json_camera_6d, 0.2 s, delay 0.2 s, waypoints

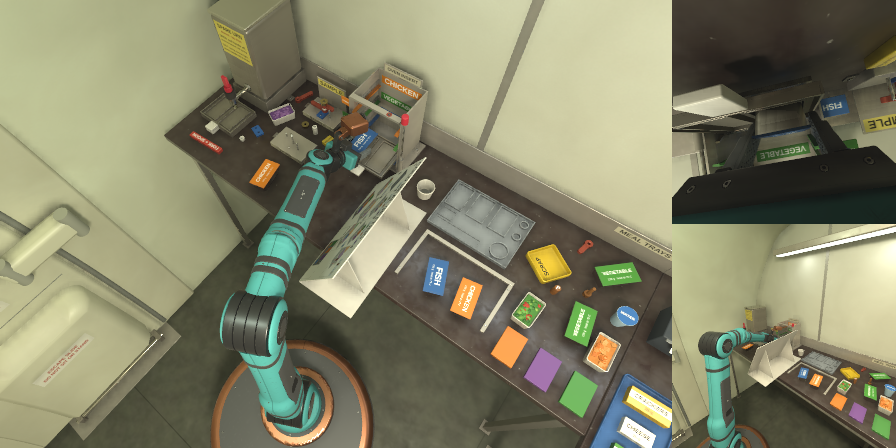R 77 -262 1375, 59 -41 70, -77 -54 34, 66. Base. Camera 2041, -6 -47 -88
{"arm": {"position": [0.077, -0.262, 1.375], "rotation": [-0.234, 0.737, 0.634, -0.772, -0.537, 0.339], "gripper": 0.066}, "base": [0.000, 0.000, 0.000]}

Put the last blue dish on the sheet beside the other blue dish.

{"arm": {"position": [0.050, -0.246, 1.337], "rotation": [-0.235, 0.740, 0.630, -0.772, -0.536, 0.342], "gripper": 0.066}, "base": [0.000, 0.000, 0.000]}
